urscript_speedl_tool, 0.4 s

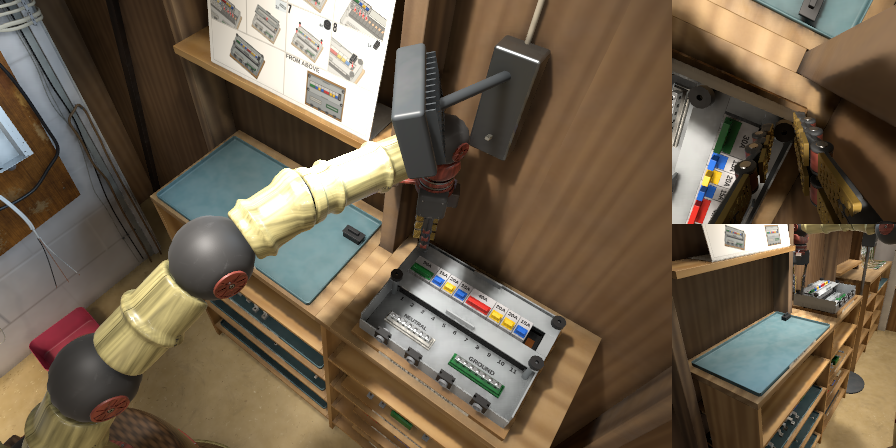R 174 810 589, 2 100 0, 20 -1 98, 24. Base. Camera 919, -1 79 61, 100 1 0

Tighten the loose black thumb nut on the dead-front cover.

speedl(in_tool([0.000, 0.001, 0.001, 0.00, 0.01, -1.53]), a=5)
rq_move(183)
set_base([0.000, 0.000, 0.000])
